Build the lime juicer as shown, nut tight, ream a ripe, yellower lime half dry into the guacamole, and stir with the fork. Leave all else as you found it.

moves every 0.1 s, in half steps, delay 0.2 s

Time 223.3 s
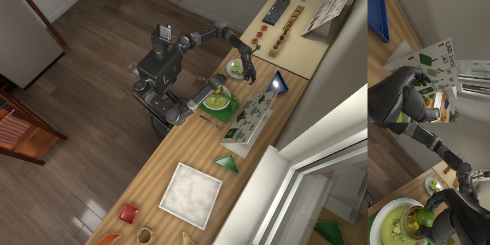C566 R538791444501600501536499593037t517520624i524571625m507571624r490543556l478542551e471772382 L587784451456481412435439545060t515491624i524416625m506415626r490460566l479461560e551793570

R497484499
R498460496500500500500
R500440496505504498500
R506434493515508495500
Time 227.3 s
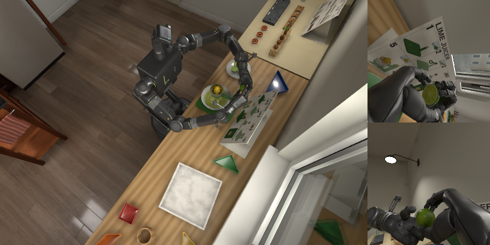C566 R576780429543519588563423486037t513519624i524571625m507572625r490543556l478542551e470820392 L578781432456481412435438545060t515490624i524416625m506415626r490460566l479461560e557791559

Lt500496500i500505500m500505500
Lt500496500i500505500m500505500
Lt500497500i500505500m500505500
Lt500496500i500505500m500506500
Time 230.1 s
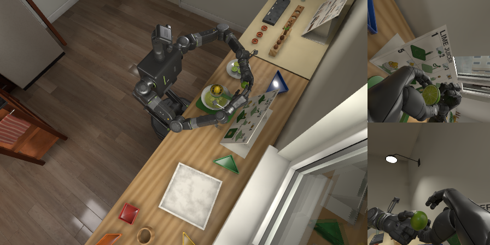C566 R576780429544521588562422488056t514511624i524582625m507582625r490541564l478539558e469819391 L582783441456484412434440544042t515482624i523426625m506425625r490459558l478459552e554793563

R445496450450496480500r500499501 L515514574525510443500
R440496448444496477500 L514514577525512439500
R438496449442496477500 L514512577525512439500
R437496447439496476500e462460453 L514514577525512439500
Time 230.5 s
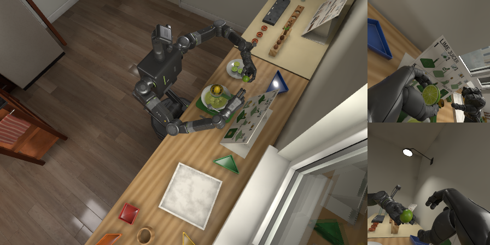C566 R567781420546540579552416513056t514511624i524582625m507582625r490540566l478539560e465815383 L586788456450513414419458541042t515482624i523426625m506425625r490459558l478459552e550791572

R438500449442494477500e461460456 L513516575526512440500
R441506450440492478500 L511518576528514440500
R446516456439492481500 L511522576529518441500
R453530464440490483500 L514528577530526445500
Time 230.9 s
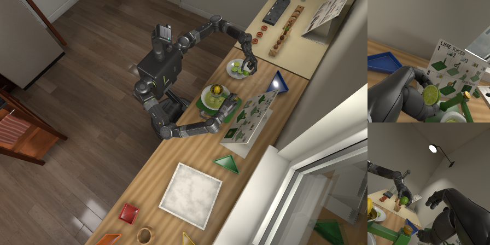C566 R555781409552561559538421549056t514511624i524582625m507582625r490540566l478539560e457808374 L589792472456548424411487544042t515482624i523426625m506425625r490459558l478459552e544788580

R460546469440488487500 L516534576534532452500
R465560474439486490500 L515540574535538456500
R468564477438486492500 L515544574537540460500
R469566479440486492500e473486483 L512544573537542460500
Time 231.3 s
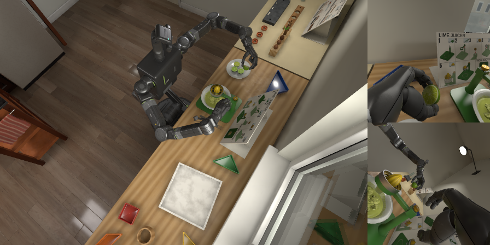C566 R547789401557575533525446580056t514511624i524582625m507582625r490540566l478539560e450804369 L593800488466576445420508559042t515482624i523426625m506425625r490459558l478459552e540785586

R470560481443486494500 L512544573537540460500
R470554482449488494500 L511546574538540462500
R477542486461490495500 L511544569536538462500
R484532489472492497500 L509538561531534467500t501492499r500499499
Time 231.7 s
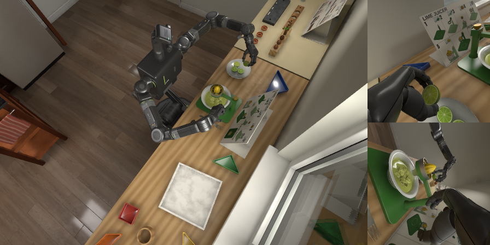C566 R541803396558581506515482597056t514511624i524582625m507582625r490540566l478539560e445801366 L597810504479594475442509581042t515482624i523426625m506425625r490459558l478459552e538785587

R490518493484496498500 L506530550525528474500
R493506499493498499500 L505520535518520481500
R496500500 L501512522510512489500
hold
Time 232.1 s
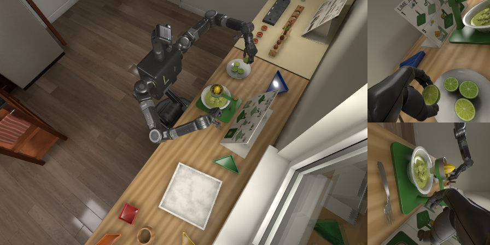C566 R539809393560579494510499599056t514511624i524582625m507582625r490540566l478539560e441801365 L600818517497600497463501593042t515482624i523426625m506425625r490458557l478459552e536784589

L498498501502502499500
L497496499
hold
hold
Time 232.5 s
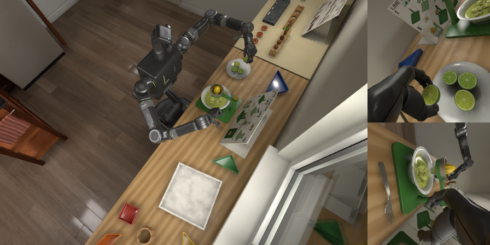C566 R539809393561579495510499599056t514511624i524582625m507582625r490540566l478539560e441802364 L600820519500600500467500594042t515482624i523426625m506425625r490458557l478459552e535783590

hold
L492524492
L487550486
L486562489
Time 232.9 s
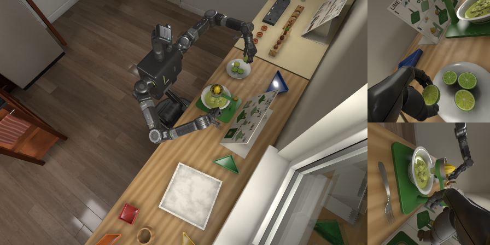C566 R539809393560579495510499599056t514511624i524582625m507582625r490540566l478539560e441802364 L600820519500600500467500594042t515482624i523426625m506425625r490458557l478459552e535783590

L491554495499498498500
L495542498
L497528499t500494500i500503500m500503500
L497514499t500498500i500501500m500501500
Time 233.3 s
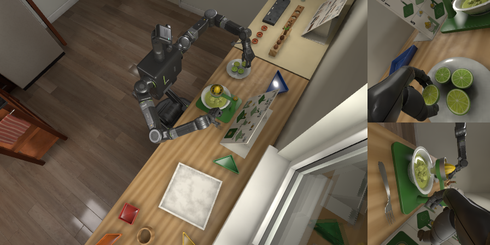C566 R539809393560579495510499599056t514511624i524582625m507582625r490540566l478539560e441802364 L599832517500600500466500594042t515482624i523426625m506425625r490458557l478459552e534784591

Lt500501500i500499500m500499500
Lt500501500i500499500m500499500
Lt500502500i500498500m500498500
Lt500502500i500497500m500497500
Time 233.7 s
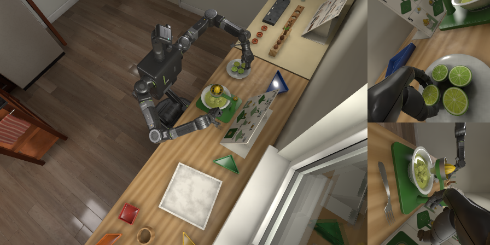C566 R539809393560579495510499599056t514511624i524582625m507582625r490540566l478539560e441801364 L599835517500600500466500594044t515484624i524424625m506424626r490458557l478459552e534784591

Lt500505500i500494500m500494500r500500501l500501501
Lt500504500r500500502l500501504
Lr500502506
Lr500501505l500500503
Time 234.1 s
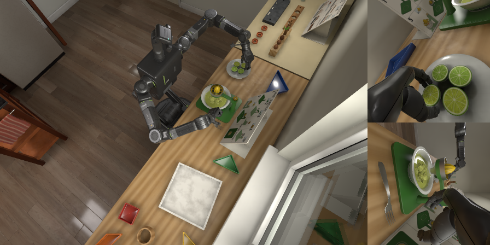C566 R539809393560579495510499599056t514511624i524582625m507582625r490540566l478539560e441801364 L599835517500600500466500594053t515487625i524420626m506420626r490458558l478459553e534784591

hold
Lr500500502l500500502
Lr500500502
Lr500500502l501500501
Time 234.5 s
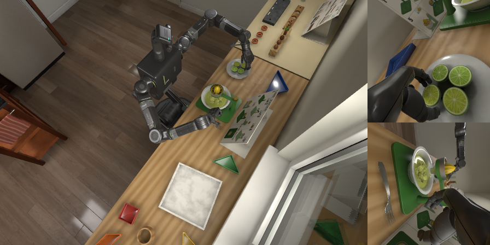C566 R539809393560579495510499599056t514511624i524582625m507582625r490540566l478539560e441801364 L599835517500600500466500594056t515489625i524418626m506418626r490459563l478460557e534784591

Lr500500502l501500501
hold
L497486499l500501501
L497466499
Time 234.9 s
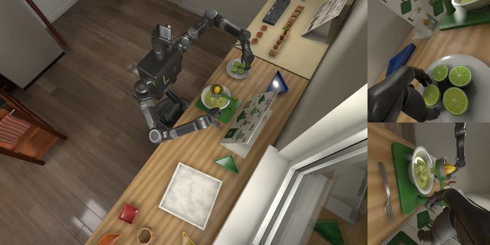C566 R539809393560579495510499599056t514511624i524582625m507582625r490540566l478539560e441801364 L599835517500600500466500594056t515489625i524418626m506418626r490459565l478460558e534784591

L497440499
L497420499
L497416499
L498428501
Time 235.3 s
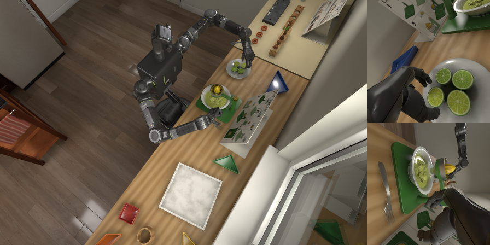C566 R539809394560579495510499599056t514511624i524582625m507582625r490540566l478539560e441802364 L599828517500600500466500594056t515489625i524418626m506418626r490460566l478461559e534783591

L496452502
L496476502
L497490499
hold
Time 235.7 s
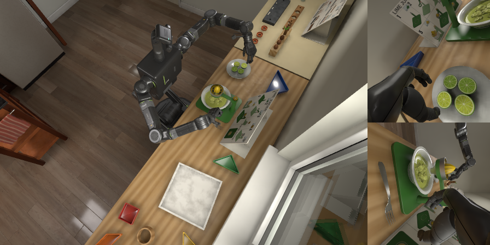C566 R539809393560579495510499599056t514511624i524582625m507582625r490540566l478539560e441801364 L599815517500600500466500594056t515489625i524418626m506418626r490460566l478461559e535783590

hold
Rt501501500
Rt516509501i501510499m500504501r500500502
Rt542529494i502528494m500520502r499500516l501499504
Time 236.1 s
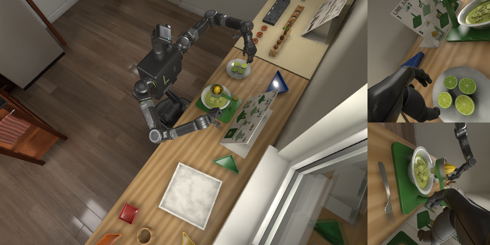C566 R539809393560579495510499599056t515511624i524582625m507582625r490540566l478539560e441801364 L599815517500600500466500594056t515489625i524418626m506418626r490460566l478461559e536783590

Rt552551478i503548482m499544496r496526548l497508529
Rt536566461i502547475m498558481r493577546l487544544
Rt495567455i501529479m498546476r493597514l479576523
Rt483544469i500512489r497571486l485572494
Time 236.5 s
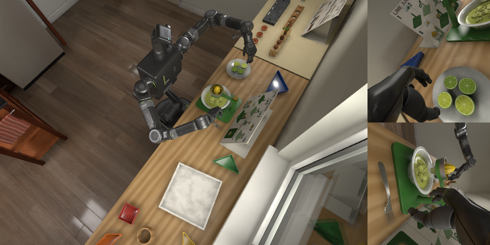C566 R539809393560579495510499599056t566549612i526623614m506617625r488551604l480541580e441802364 L599815517500600500466500594056t515489625i524418626m506418626r490460566l478461559e536783590

Rt490517487i500503497m499504496l495535486
Rt498500501i496490510m499492507r500508493l499511491
Rt499484511i490461526m499451522r500481512l500496504
Rt489471513i491430527m500409501r503433514l505466514
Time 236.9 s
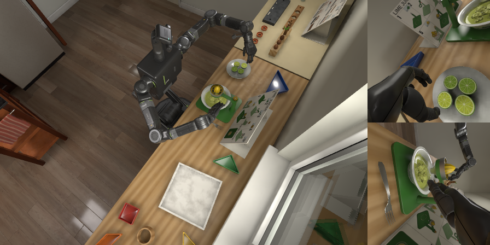C566 R539809393560579495510499599028t559602575i527642599m504649606r483639603l459617590e441801364 L599815517500600500466500594056t515489625i524418626m506418626r490460566l478461559e536783590

Rt477460507i495426514m502412466r506407481l515429499
Rt469459495i500444500m503449452r506431453l516432469
Rt476470492i501474496m502485470r503471452l506461457
Rt486484494i501492498m501497491r501495477l505492474
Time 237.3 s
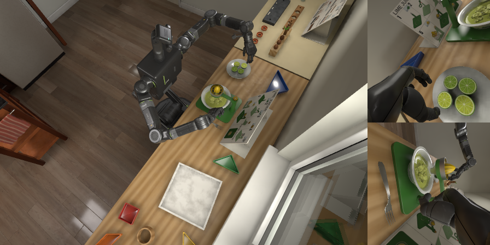C566 R539809393560579495510499599000t541568588i516565628m505550596r488553602l473560598e441801364 L599815517500600500466500594056t515489625i524418626m506418626r490460566l478461559e536783590

Rt495495498i501497499m500499495l503500491
Rt498498499i500498499m500500496l501500497
Ri500498499 B497495504
Ri500498499 B492487511
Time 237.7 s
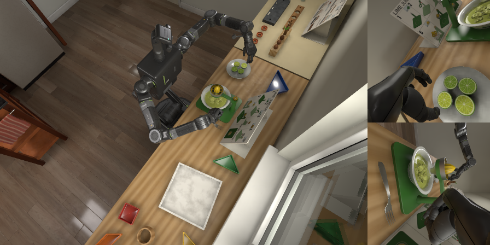C566 R539809393560579495510499599000t522545581i517549625m506543576r490540567l477539562e441801364 L599815517500600500466500594056t515489625i524418626m506418626r490460566l478461559e536783590

Ri500498500 B486476518
B481467525
B477458532
Ri500501501 B473450538
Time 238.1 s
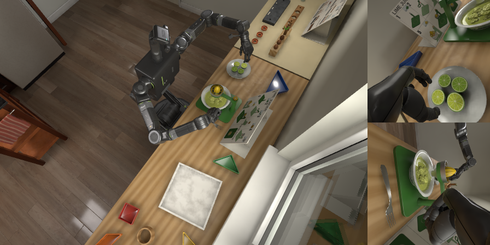C566 R536809394560580497507499600000t521545580i517547624m506543575r490540567l478539560e439802362 L591816520500600500463500593056t515489625i524418626m506418626r490460566l478461559e527783590

B470445542
B468441545
B467439547
B467438547
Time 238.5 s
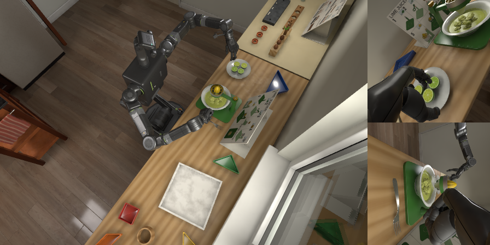C566 R523809395561579504495499600000t521544580i518547624m506543575r490540567l478539560e432802353 L565815526500600500452500588056t515489625i524418626m506418626r490460566l478461559e496783589

B468440546
B469443544
B472448540
B475454535
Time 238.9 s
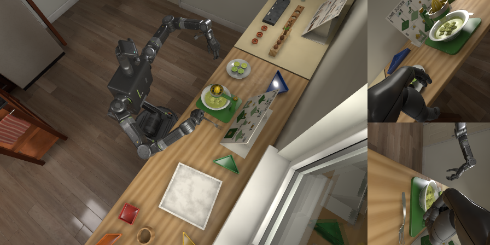C566 R509809394560579512482499598000t521544580i518547624m506543575r490540567l478539560e425802341 L532815530500600500441500581056t515489625i524418626m506418626r490460566l478461559e457783583

B479462529
B484471522
B489481515
B494491507
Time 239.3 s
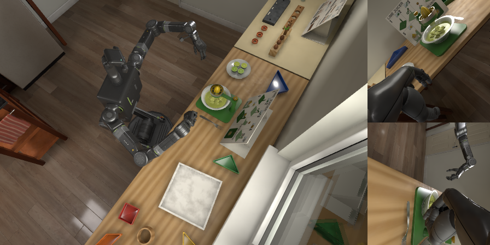C566 R499809392558579517473499596000t521544580i518547624m506543575r490540567l478539560e421801331 L509815529500600500434500575056t515489625i524418626m506418626r490460566l478461559e427783575

hold
hold
hold
hold
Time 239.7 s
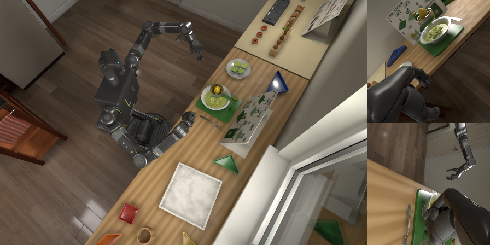C566 R498809392558579518471499596000t521544580i518547624m506543575r490540567l478539560e419801328 L505815529500600500432500573056t515489625i524418626m506418626r490460566l478461559e419783572

hold
hold
hold
hold
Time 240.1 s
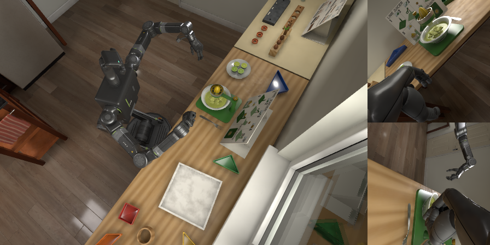C566 R498809392558579518471499596000t521544580i518547624m506543575r490540567l478539560e419801328 L505815529500600500432500574056t515489625i524418626m506418626r490460566l478461559e419783572

hold
hold
R524504496500504496500 L497494473505508496500t500496500i500504500m500505500
R557512495499506492500 L497490444509518492500t500490500i500510500m500511500
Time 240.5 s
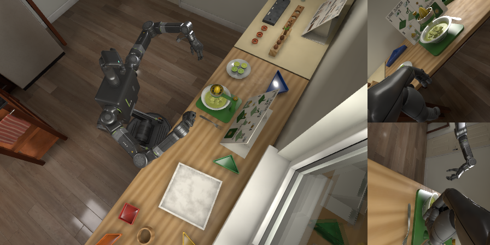C566 R498809392558579518471499596000t521544580i518547624m506543575r490540567l478539560e419802328 L505815530500600500432500573056t515489625i524418626m506418626r490460566l478461559e419783572

R585522493500510489500 L497486409516532486500t500488500i500512500m500513500
R595524493501512487500 L499484389519538483500t500489500i500507500m500506500
R594530491501512487500 L499482374522544480500t500496500i500506500m500505500
R588534492498510486500 L498482370522544481500t500497500
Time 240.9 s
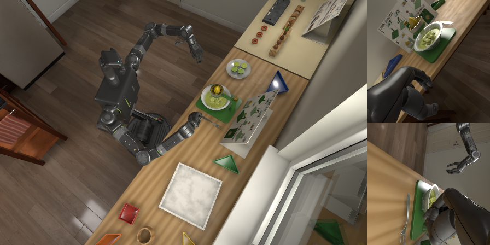C566 R510812391563576515476501597000t521544580i518546624m506543575r490540567l478539560e423802332 L505814518507599507444498583035t515479625i524429626m506430626r490460566l478461559e424785570

R580538493499510487500 L497484368526544484500t500497499i500503499m500504499l501500500e592518440
R578542494499510487500 L496488366528544485500t500498500i500501500m500501500
R574546494499510487500 L499492367532542488500
R572546495499508487500 L499498367535538491500m500499500
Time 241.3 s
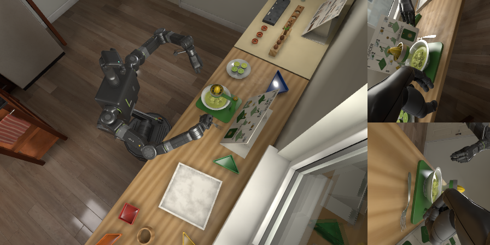C566 R529819390569571511482502598000t521544580i518546624m506543575r490540567l478539560e430803341 L506811492523595519471488595025t515474624i524433625m506434625r490460566l479461559e440790561

R561540495500506489500 L499500367539536494500
R546528495500506491500 L496500366539538494500
R523514497 L496498366538538492500
R506502499 L496498366538538492500e557466357
